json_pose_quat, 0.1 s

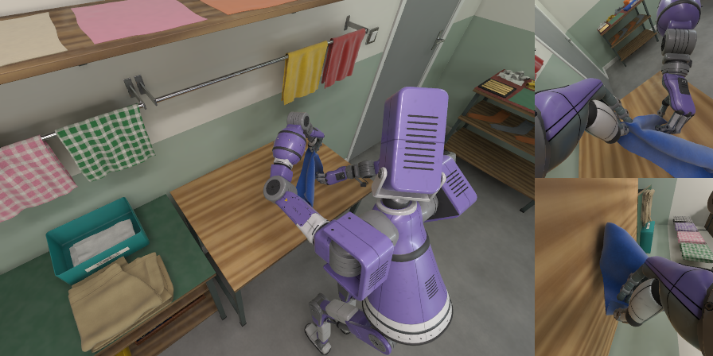R 478 -169 87, 82 1 -58, 0 100 0, 13, tips 15 32 124, 21 60 125, 4 61 125, -13 59 122. L 526 -126 250, 1 0 -100, 0 100 0, 0, tips 12 -44 122, 22 -55 126, 3 -56 126, -13 -48 122. Base. Camera -60 556 1052, 53 -39 -75, -57 -82 2
{"right": {"position": [0.478, -0.169, 0.087], "rotation": [0.461, -0.001, 0.887, 0.003], "gripper": 0.013, "thumb": [0.015, 0.032, 0.124], "index": [0.021, 0.060, 0.125], "middle": [0.004, 0.061, 0.125], "ring": [-0.013, 0.059, 0.122]}, "left": {"position": [0.526, -0.126, 0.250], "rotation": [0.003, 0.000, 1.000, 0.000], "gripper": 0.000, "thumb": [0.012, -0.044, 0.122], "index": [0.022, -0.055, 0.126], "middle": [0.003, -0.056, 0.126], "ring": [-0.013, -0.048, 0.122]}, "base": [0.000, 0.000, 0.000]}

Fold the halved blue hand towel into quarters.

{"right": {"position": [0.478, -0.168, 0.087], "gripper": 0.005, "thumb": [0.015, 0.037, 0.124], "index": [0.021, 0.056, 0.125], "middle": [0.004, 0.057, 0.125], "ring": [-0.013, 0.054, 0.122]}, "left": {"thumb": [0.020, -0.075, 0.105], "index": [0.019, -0.032, 0.115], "middle": [0.005, -0.044, 0.119], "ring": [-0.013, -0.049, 0.122]}}
